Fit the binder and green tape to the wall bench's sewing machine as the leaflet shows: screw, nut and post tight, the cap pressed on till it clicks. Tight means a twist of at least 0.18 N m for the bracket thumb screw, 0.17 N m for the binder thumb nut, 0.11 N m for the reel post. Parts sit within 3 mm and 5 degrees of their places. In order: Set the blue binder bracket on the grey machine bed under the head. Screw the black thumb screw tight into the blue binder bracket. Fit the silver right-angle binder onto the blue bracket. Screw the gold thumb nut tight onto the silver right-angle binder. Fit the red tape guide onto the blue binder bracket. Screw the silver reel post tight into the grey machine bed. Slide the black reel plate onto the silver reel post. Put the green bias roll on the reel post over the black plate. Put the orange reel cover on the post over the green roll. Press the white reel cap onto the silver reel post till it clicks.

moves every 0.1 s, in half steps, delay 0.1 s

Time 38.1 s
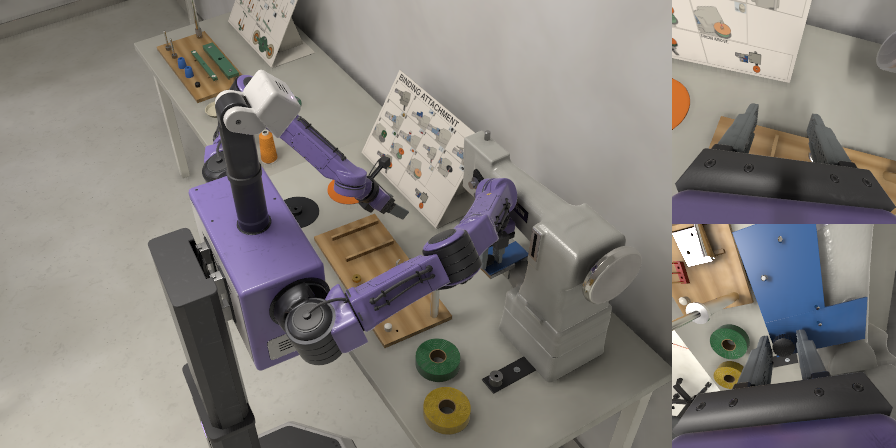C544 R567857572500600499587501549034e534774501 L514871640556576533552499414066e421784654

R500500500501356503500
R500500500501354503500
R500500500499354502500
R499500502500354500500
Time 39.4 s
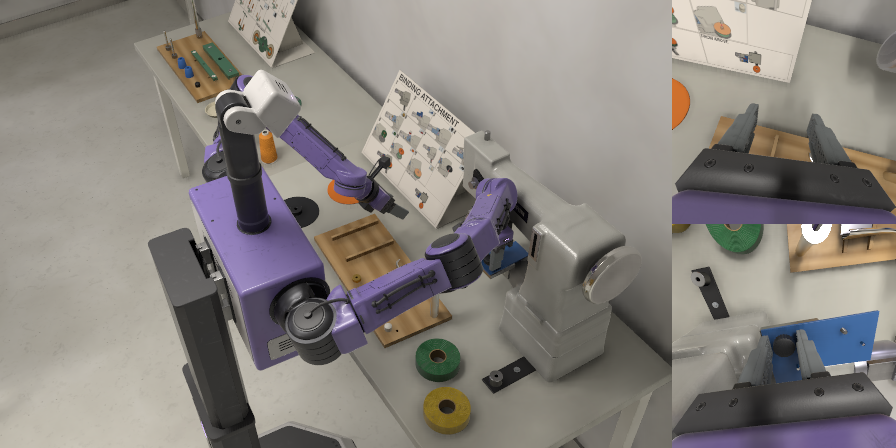C544 R567857572500600499450500587034e535776500 L514871640556576533552499414066e421784654

R500500500500632500500
R501500498500644500500
R500500500498646499500
R500500500498646499500
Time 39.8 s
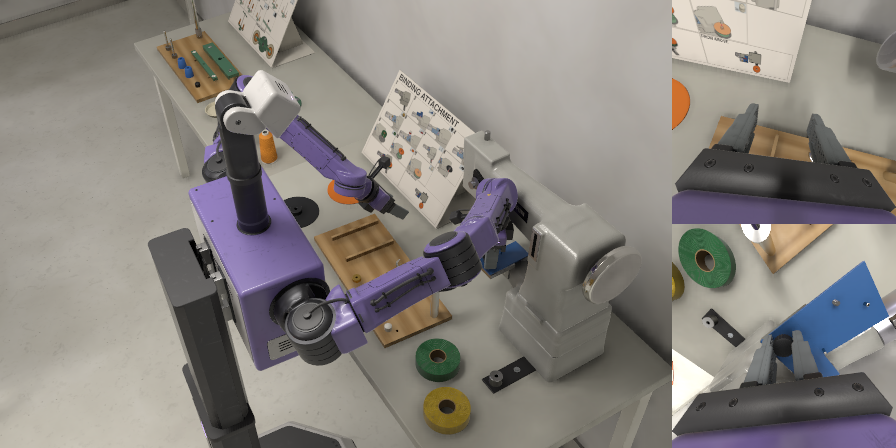C544 R567857572499600500510500600024e534775500 L514871640556576533552499414066e421785654

R500500500499648497500
R502500501500640500500
R502500501500600500500
R502500501500554500500
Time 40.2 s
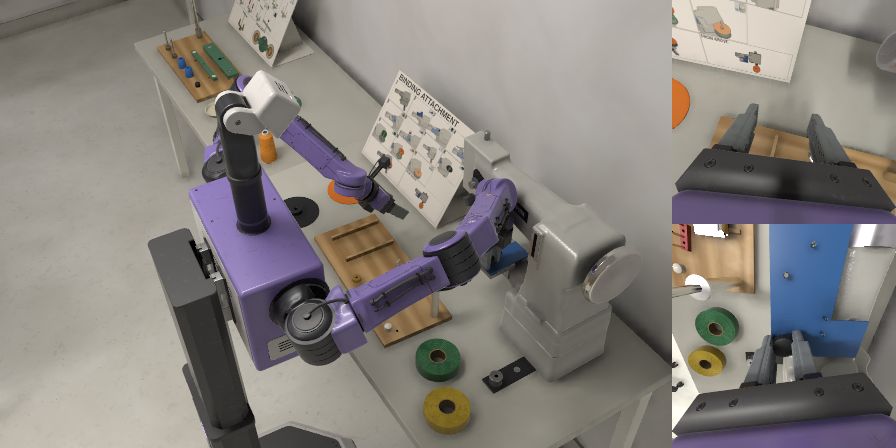C544 R567857572500600499581501559024e534774500 L514871639556576533552499414066e421785654

hold
hold
hold
R502500501500500500500
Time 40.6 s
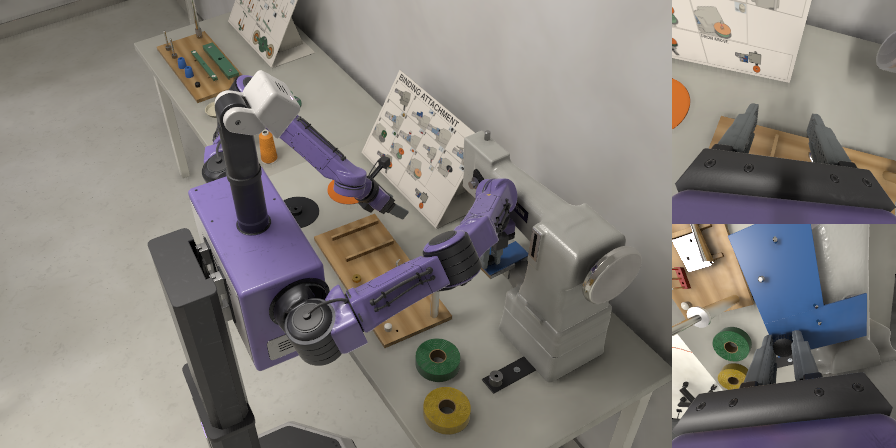C544 R567857572499600500592501538024e534774500 L514871639556576533552499414066e421785654

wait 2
R502500501500452500510
R502500501500404500500
R502500501500368500500
R502500501500356500500
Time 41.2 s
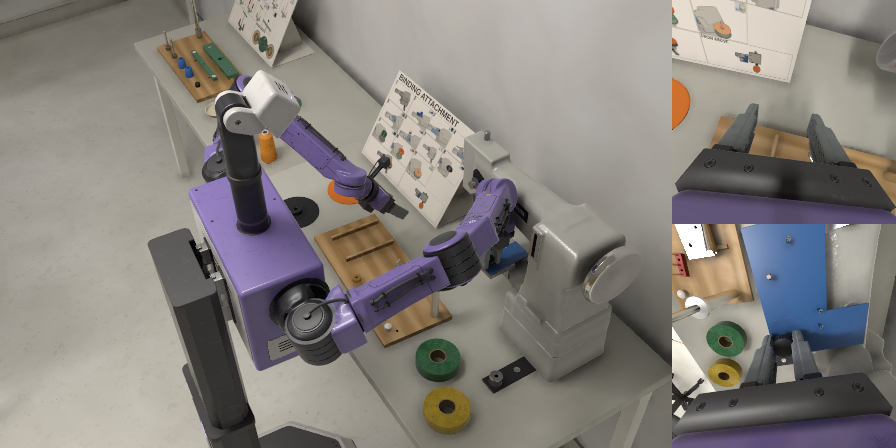C544 R567857572500600499583501556024e534774500 L514871640556576533552499414066e421785654

R502500501500352500500e500500500
R500500500499350502500
R500500500499352502500
R498500499499360502500
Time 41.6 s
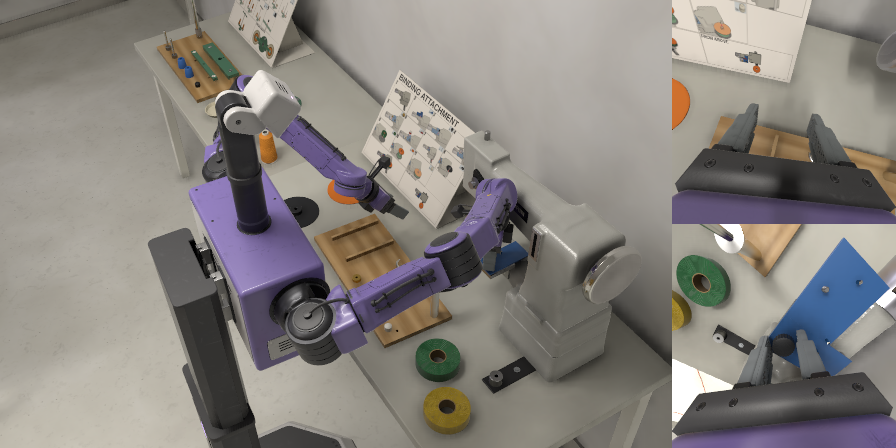C544 R567857572500600500514500599034e534775500 L514871640556576533552499414066e421784654

R500500500499400502500
R500500500500444500500
hold
hold
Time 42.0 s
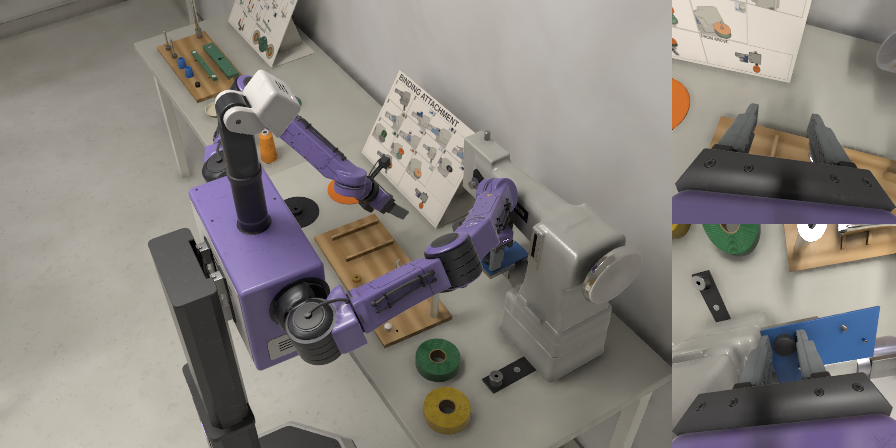C544 R567857572500600499452500588034e534775500 L514871640556576533552499414066e421784654

hold
hold
R498500499500548500466
R500500500500596500500
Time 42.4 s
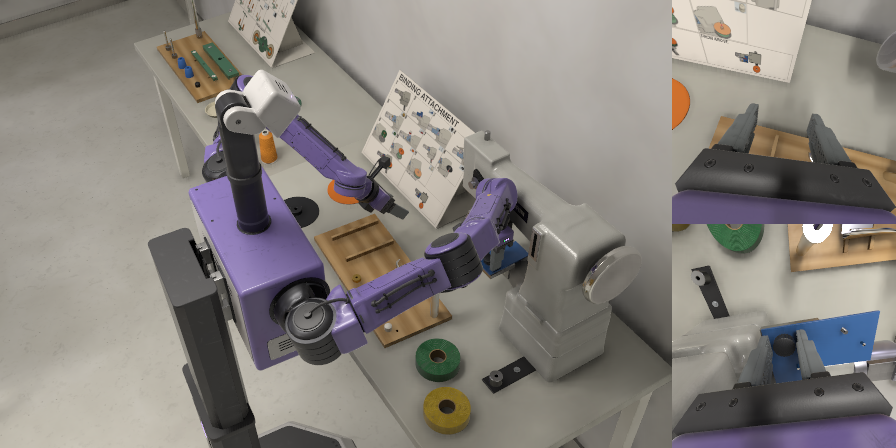C544 R567857572500600499450500587034e534775500 L514871640556576533552499414066e421784654

R501500498500632500500
R501500498500644500500e497494505
R500500500500646500500
R500500500498648499500
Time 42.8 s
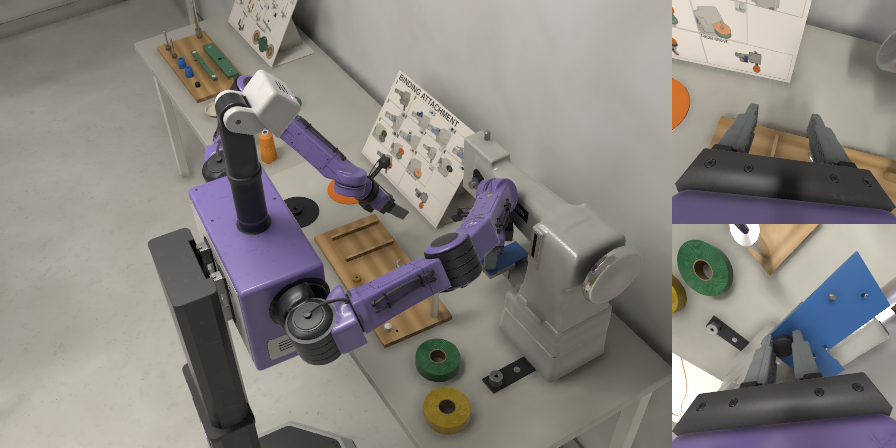C544 R567857572499600500520501598025e534775500 L514871640556576533552499414066e421784654

R500500500498648499500
R500500500500640500500
R502500501500600500500
R502500501500554500500
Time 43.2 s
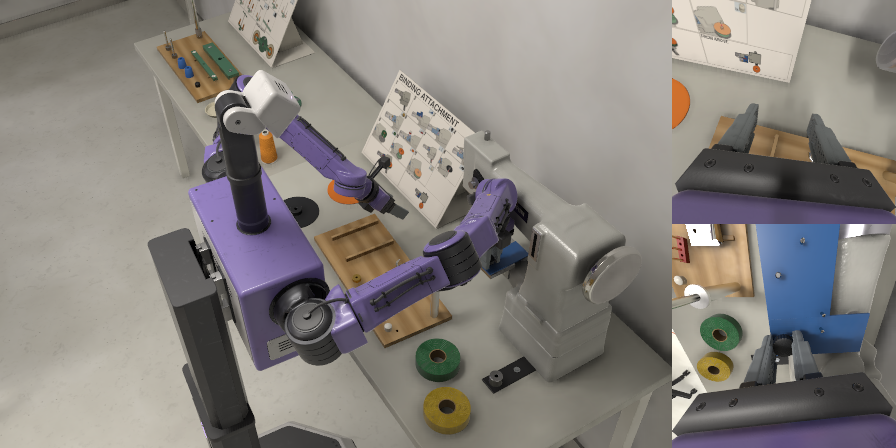C544 R567857572500600499586501552025e534774500 L514871639556576533552500414066e421784654

R502500501500520500500
hold
hold
hold
